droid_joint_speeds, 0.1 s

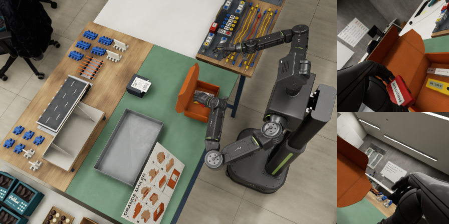R joints -11 71 -8 127 -13 -15 85, 499 -256 212, 63 34 -69, 68 18 71, 66, tips 13 0 105, 18 79 105, 3 79 105, -11 79 102, -23 80 90. L joints 71 49 -75 131 40 -72 55, 476 85 216, 19 -3 -98, -87 45 -18, 55, tips 13 -5 105, 18 -72 105, 3 -73 106, -11 -68 102, -23 -68 92. Torso joints 783. Base. Camera 213 857 1853, 23 -35 -91, -92 -39 -8

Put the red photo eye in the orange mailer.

[-0.01, 0.00, 0.01, 0.01, 0.00, 0.00, 0.00, 0.18, 0.000, 0.000, 0.000, 0.000, 0.000, 0.000, 0.000, 0.000, 0.000, 0.000, 0.000, 0.000, 0.000, 0.000, 0.000, -0.28, -0.27, -0.20, -0.77, 0.12, 0.63, -0.55, 0.50, 0.000, 0.000, 0.000, 0.000, 0.000, 0.000, 0.000, 0.000, 0.000, 0.000, 0.000, 0.000, 0.000, 0.000, 0.000, 0.000, 0.000, 0.000, 0.00]
